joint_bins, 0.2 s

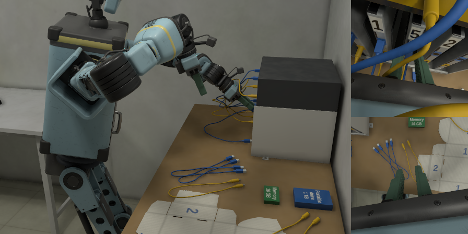R joints 145 68 -104 130 99 -90 61, 375 -299 1217, 38 -1 -92, -1 -100 1, 22. L joints 83 30 -83 93 32 -55 58, 634 90 1002, 74 -24 -63, -30 -95 0, 22. Torso joints 501. Base. Camera 222 -1498 1632, 5 92 -39, 100 -6 -2

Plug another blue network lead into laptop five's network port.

128 128 128 128 128 128 128 51 129 133 130 144 127 116 133 51 128 128 128 128
